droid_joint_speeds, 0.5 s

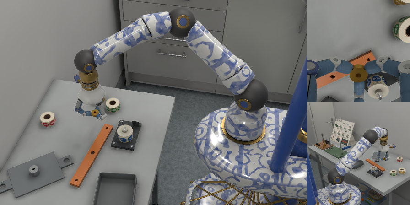R joints 22 48 53 79 -39 71 -168, 591 91 87, 0 1 -100, -93 -38 0, 23, tips 0 -19 131, 16 10 132, -17 11 132. Torso joints 496. Base. Camera 171 975 1152, 15 -67 -73, -98 -21 -1

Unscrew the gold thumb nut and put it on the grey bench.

[-0.21, 0.44, -0.18, -0.55, -0.10, 0.01, -0.08, 0.94, 0.000, 0.000, 0.000, 0.000, 0.000, 0.000, 0.000, 0.000, 0.000, 0.000, 0.000, 0.000, 0.000]
